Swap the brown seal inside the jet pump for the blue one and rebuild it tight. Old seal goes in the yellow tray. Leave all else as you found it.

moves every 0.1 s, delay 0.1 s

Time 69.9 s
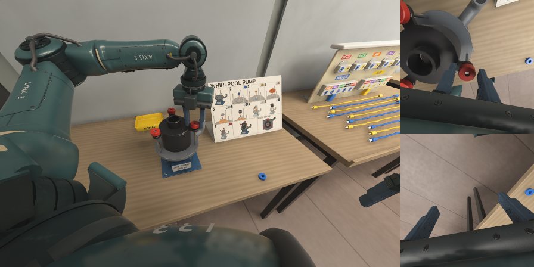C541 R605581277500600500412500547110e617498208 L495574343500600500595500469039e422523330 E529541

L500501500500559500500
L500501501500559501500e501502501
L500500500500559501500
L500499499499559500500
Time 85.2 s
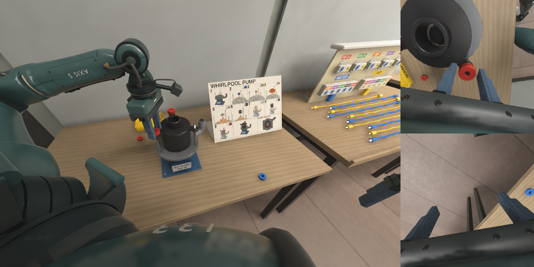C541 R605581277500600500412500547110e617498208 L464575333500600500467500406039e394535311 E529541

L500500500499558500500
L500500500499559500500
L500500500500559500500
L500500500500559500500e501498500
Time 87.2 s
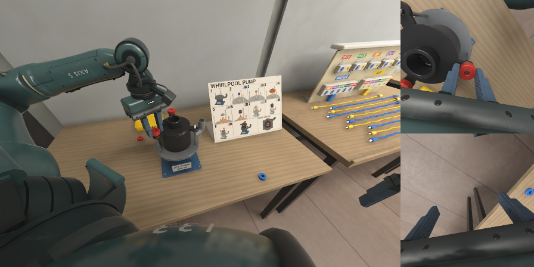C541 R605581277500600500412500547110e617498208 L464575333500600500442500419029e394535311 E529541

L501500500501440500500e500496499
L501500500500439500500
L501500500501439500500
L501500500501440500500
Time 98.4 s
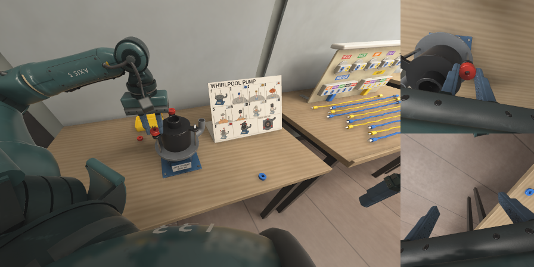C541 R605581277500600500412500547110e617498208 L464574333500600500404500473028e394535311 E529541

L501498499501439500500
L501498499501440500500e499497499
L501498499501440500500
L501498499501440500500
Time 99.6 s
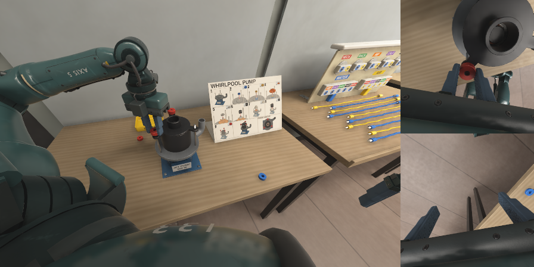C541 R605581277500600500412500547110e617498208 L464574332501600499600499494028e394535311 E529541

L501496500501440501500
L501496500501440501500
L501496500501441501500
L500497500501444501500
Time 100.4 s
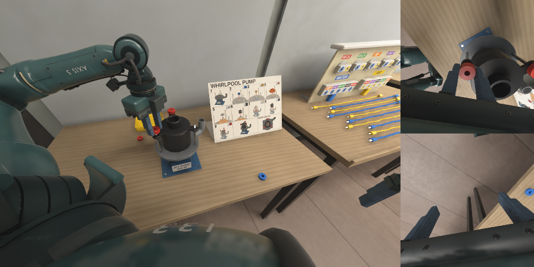C541 R605581277500600500412500547110e617498208 L464573333500600500541500591028e394534311 E529541

hold
L500491499500502500500e499495499
L498484499500506500500e500494499
L488487498500521500500e495501493
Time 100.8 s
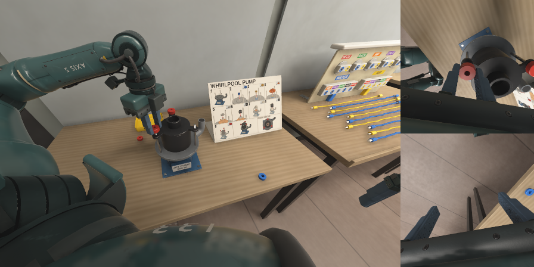C541 R605581277500600501412500547110e617498208 L464570332500600501545500589028e394533311 E529541

L476497495499537500500
L464513492499543500500
L456527490500545500500
L455535490500545500500
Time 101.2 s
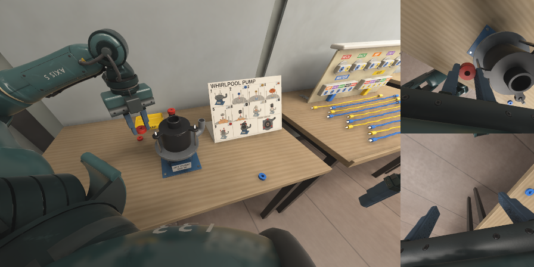C541 R605581277500600500412500547110e617498208 L452573330501600500583500555028e388540304 E529541

L457539490500545501500
L458543490500546501500e482523443
L459544491500545500500e485504441
L461544492500545501500e490497448
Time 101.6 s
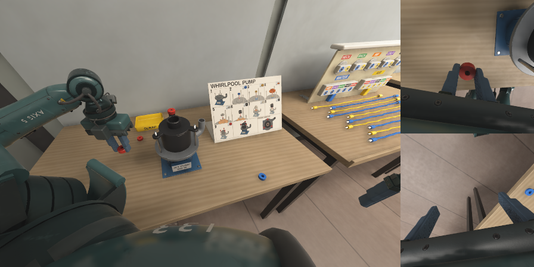C541 R605581277500600501412500547110e617498208 L431593325501600500598499482028e378555275 E529541

L464546493500545501500
L467550493500545500500
L472551493500545500500e500499474
L480547495500546500500e500498487
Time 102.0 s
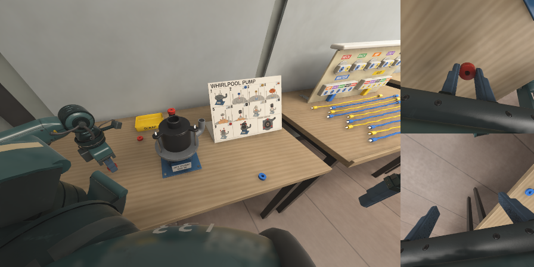C541 R605581277500600501412500547110e617498208 L418612322500600499572500431028e376554261 E529541

L488541497500543500500e499496496
L494531498500529500500e499497501
L498519500500514500500
L500509500
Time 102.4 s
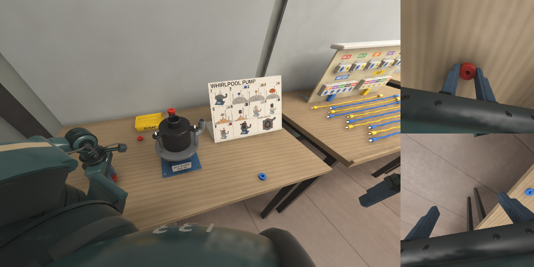C541 R605581277500600501412500547110e617498208 L413628321500600500527500404028e376553259 E529541

hold
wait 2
L500503500
L500501500500500500516
hold
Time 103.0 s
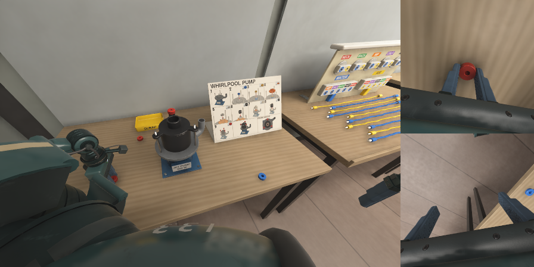C541 R605581277500600501412500547110e617498208 L413628321500600500526500403028e376552259 E529541

hold
hold
L501497500
L501485501500503500500
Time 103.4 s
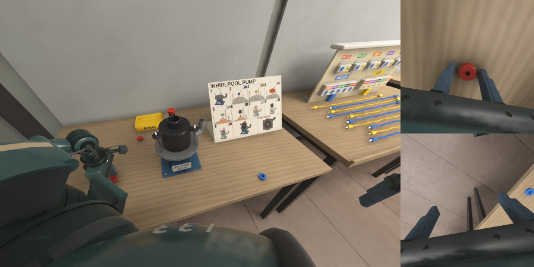C541 R605581277500600500412500547110e617498208 L413628321500600500526500403044e376552259 E529541

L502471502500509500500
L511458507500520499500e500499504
L520450514499531500503e499499519
L529449522500536500500e501495538
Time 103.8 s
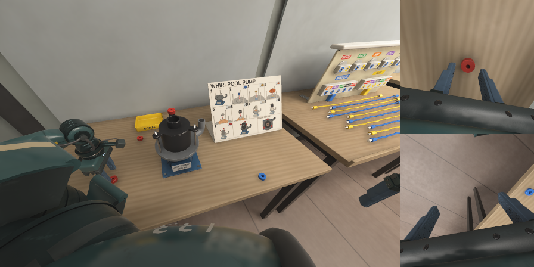C541 R605581277500600501412500547110e617498208 L416614323500600500504500400045e376551262 E529541

L536450527500538500500e504493551
L540454529499538500500e510493560
L542457531499537500500e516488564
L544460533500537500500
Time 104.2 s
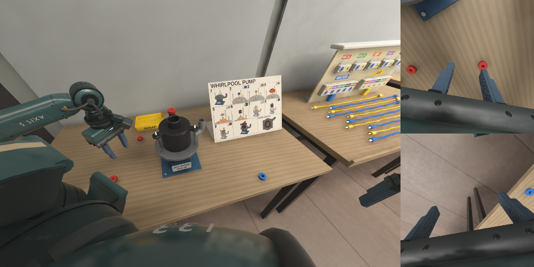C541 R605581277500600501412500547110e617498208 L429595333500600500456500410047e378549279 E529541

L544463533500537500500
L545464534500537500500
L547466534500537500500
L547470534500537500500e541477545
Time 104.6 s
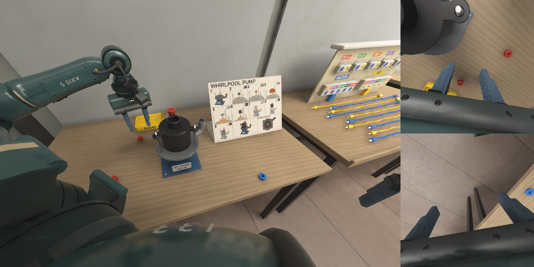C541 R605581277500600500412500547110e617498208 L448578348500600500414500448047e389541306 E529541

L545474533500537500500e542478538
L538483528500537500500
L529493521500535499500
L515500511501521499500
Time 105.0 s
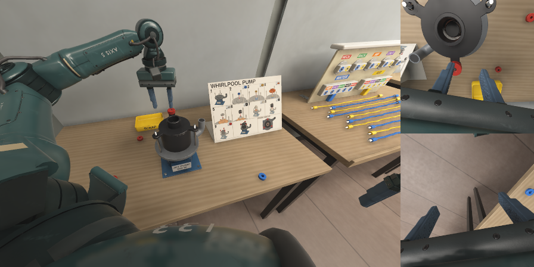C541 R605581277500600500412500547110e617498208 L469566363500600499400500509047e410532325 E529541

L504501504501508500500
hold
hold
L500510500
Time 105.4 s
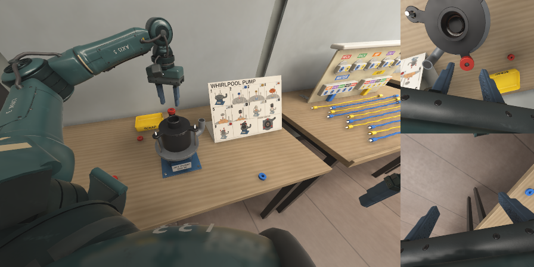C541 R605581277500600501412500547110e617498208 L471566365500600500402500522047e411532326 E529541

L500519500
L500520500
L500517500500500500469
L500510500
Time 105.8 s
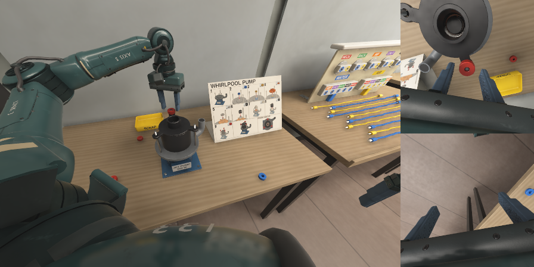C541 R605581277500600500412500547110e617498208 L471573365500600500402500522047e410535325 E529541

hold
hold
hold
hold
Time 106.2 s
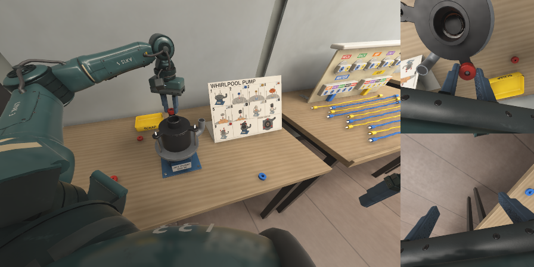C541 R605581277500600501412500547110e617498208 L471575365500600500402500522029e410535325 E529541

L500500500500496500500
L500499500500475500500
L500499500500452500500
L500499500501442500500e499497499
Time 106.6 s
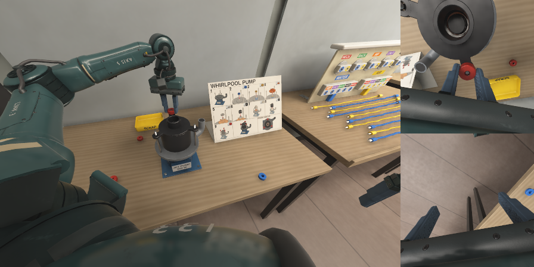C541 R605581277500600500412500547110e617498208 L471575365500600500400500507029e410535325 E529541

L500499500501440500500
L500499500501441500500
L500499500501441500500
L500499500501441500500e499497499
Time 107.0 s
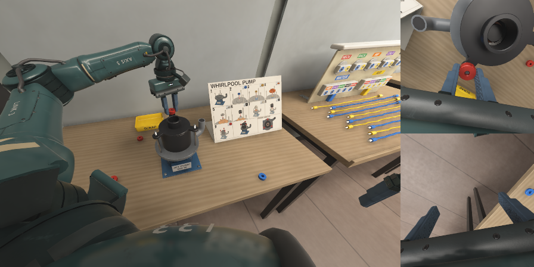C541 R605581277500600500412500547110e617498208 L471575365500600500440499420029e410535325 E529541

L500499500501441500500
L500499500501441500500
L500499501501440500500
L500499501501441500500e500495499
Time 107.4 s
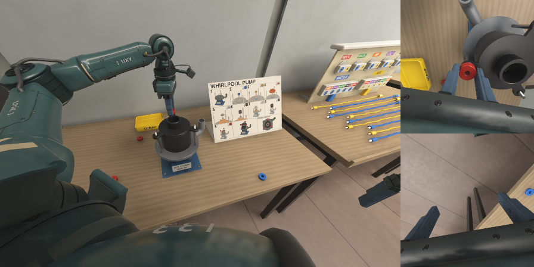C541 R605581277500600500412500547110e617498208 L471575365500600499526499403029e409534325 E529541

L500499501501442500500
L500499501501441501500
L500499501501441501500
L500499501501440501500
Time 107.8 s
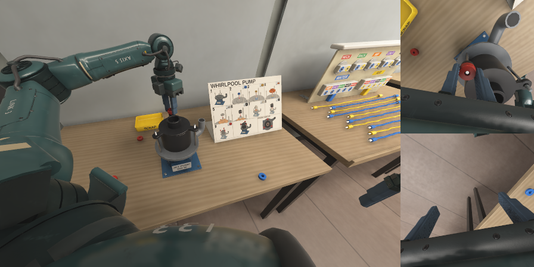C541 R605581277500600500412500547110e617498208 L471575365501600499586499449029e409533325 E529541

L500499501501440501500
L500499501501440501500e501496500
L499499501501441501500
L499499501501441501500
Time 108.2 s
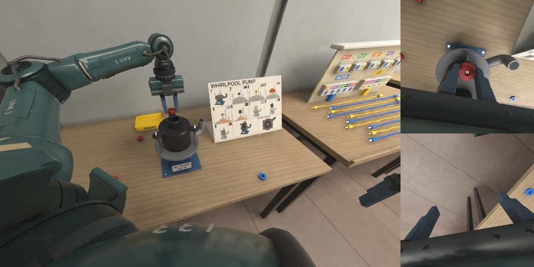C541 R605581277500600501412500547110e617498208 L471575365501600499594499535029e409533325 E529541

L499499501500440501500
L499499501500440501500e501496500
L499499501500445501500
L499499501500465501500
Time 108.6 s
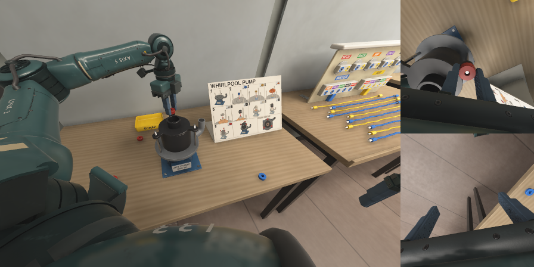C541 R605581277500600501412500547110e617498208 L471575365501600500521500598029e409532324 E529541

L499499501500487501500
hold
hold
L499499501500501501510
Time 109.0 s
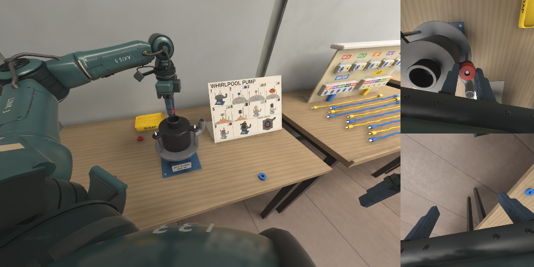C541 R605581277500600500412500547110e617498208 L471575365501600500500500600029e409532325 E529541

hold
hold
hold
L500501499500504500500
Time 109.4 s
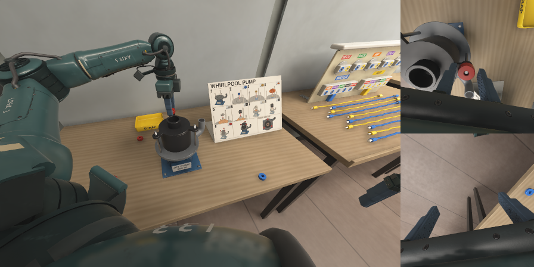C541 R605581277500600500412500547110e617498208 L471575365500600500501500600039e409532325 E529541

L500501499500525500500
L500500500499547500500
L500500500499557500500
L500500500500559500500e500500500
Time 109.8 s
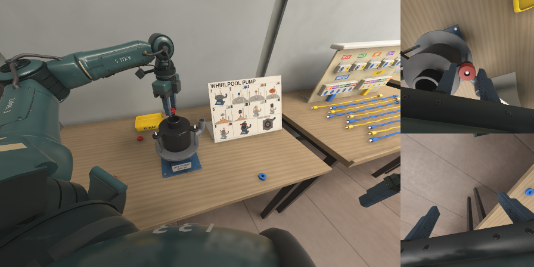C541 R605581277500600500412500547110e617498208 L471575365500600500547500588039e409533325 E529541

L500500500500559500500
L500500500500559500500
L500500500500559500500
L500500500500560500500e500500500
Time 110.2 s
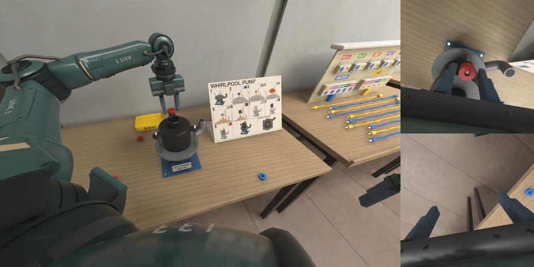C541 R605581277500600500412500547110e617498208 L471575365500600500598500519039e409533325 E529541

L500500500500559500500
L500500500500559500500
L500500500500559500500
L500500500500559500500e500500500
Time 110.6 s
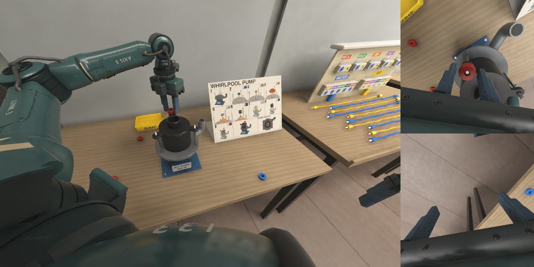C541 R605581277500600500412500547110e617498208 L471575365500600500576500435039e409534325 E529541

L500500500499558501500
L500500500499559500500
L500500500500560500500
L499500500500559500500e499498499
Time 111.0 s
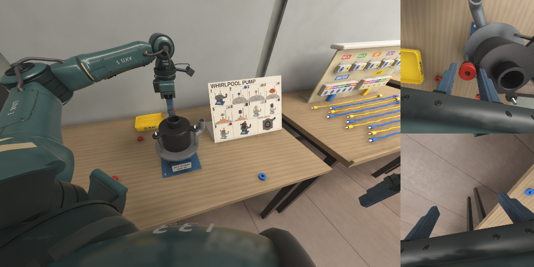C541 R605581277500600501412500547110e617498208 L471575365500600499508499400039e409534325 E529541

L500500500499559500500
L500500500499559500500
L500500500500559500500
L500500500500559500500
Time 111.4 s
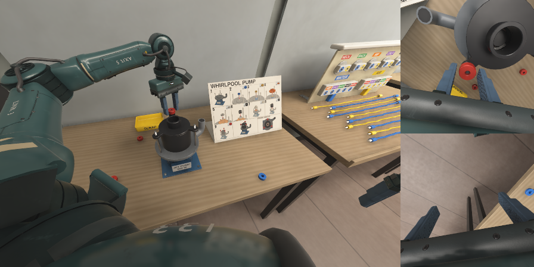C541 R605581277500600501412500547110e617498208 L471575365500600499428500431039e409534325 E529541

L500500500500560500500
L500500500500555500477e499498499
L500500500500535500500
hold
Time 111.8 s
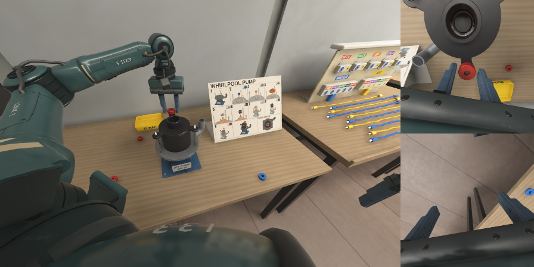C541 R605581277500600500412500547110e617498208 L471575365500600500401500511037e409535325 E529541

hold
L500500500500496500500
L500500500500475500500
L500500500500453500500
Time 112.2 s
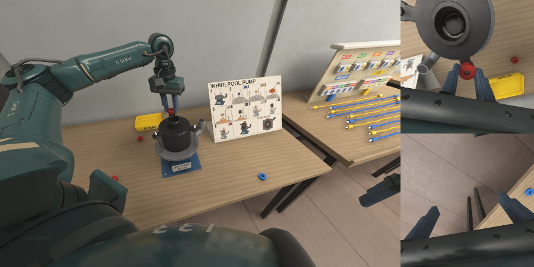C541 R605581277500600501412500547110e617498208 L471575365500600500401500514028e409535325 E529541

L500500500500443500500
L500500500500441500500
L500500500500441500500e499497499
L500500500500441500500
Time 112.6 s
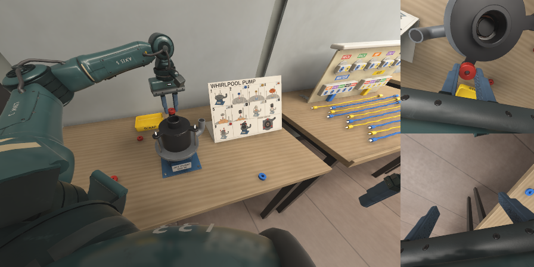C541 R605581277500600501412500547110e617498208 L471575365500600500424500435028e409534325 E529541

L500500500500440500500
L500500500500441500500
L500500500501441500500
L500500501501441500500e501496500
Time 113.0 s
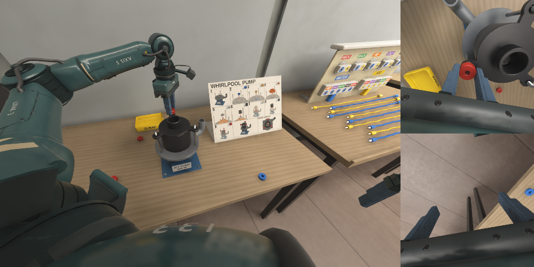C541 R605581277500600500412500547110e617498208 L471575365500600500503500400028e409535325 E529541

L500500501500441500500
L500500501501440500500
L500500501501440500500
L500500501501441500500e499498499
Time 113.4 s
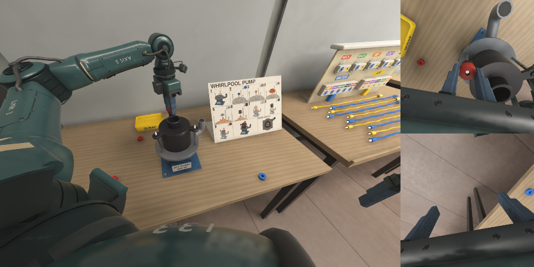C541 R605581277500600500412500547110e617498208 L471575365500600500580499440028e409534325 E529541

L500500501501440501500
L500500501501440501500
L500500501501441500500e499498499
L500500501501441500500
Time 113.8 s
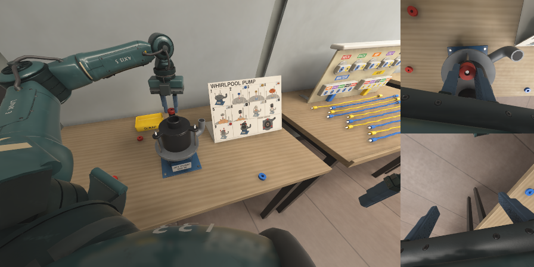C541 R605581277500600501412500547110e617498208 L471575365501600500597500525028e409533325 E529541

L499500501500441501500
L499500501500440500500e501497500
L499500501501440500500
L499500501500445501500
